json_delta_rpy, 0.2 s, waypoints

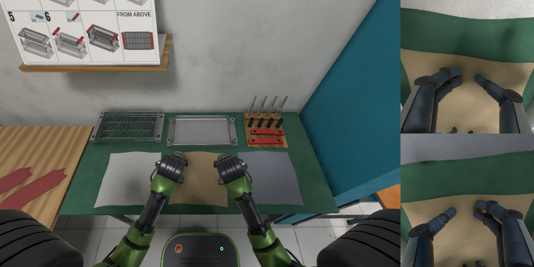R 401 -99 818, -1 0 -100, -100 2 1, 32, tips 0 -29 145, 12 23 146, -12 18 147. L 408 90 816, -1 0 -100, 100 -3 -1, 21, tips 0 21 144, 12 -19 145, -12 -15 145. Base. Head 0 55. Camera 103 0 1573, 57 0 -82, 0 -100 0

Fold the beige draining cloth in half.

{"right": {"position": {"x": 0.3, "y": -0.5, "z": -2.9}, "rotation": {"roll": -0.1, "pitch": 0.2, "yaw": 0.0}, "grip": 0.23, "thumb": {"thumb_x": 0.0, "thumb_y": 5.0, "thumb_z": -1.0}, "index": {"index_x": 0.0, "index_y": -2.3, "index_z": 0.1}, "middle": {"middle_x": 0.0, "middle_y": -5.0, "middle_z": -2.0}}, "left": {"position": {"x": 0.0, "y": 0.0, "z": -1.5}, "rotation": {"roll": 0.0, "pitch": 0.1, "yaw": 0.0}, "grip": 0.00, "thumb": {"thumb_x": 0.0, "thumb_y": -19.8, "thumb_z": -8.2}, "index": {"index_x": 0.0, "index_y": 16.2, "index_z": -5.6}, "middle": {"middle_x": 0.0, "middle_y": 15.1, "middle_z": -5.6}}, "base": {"forward": 0.2, "left": 0.0, "turn_left": 0.0}}
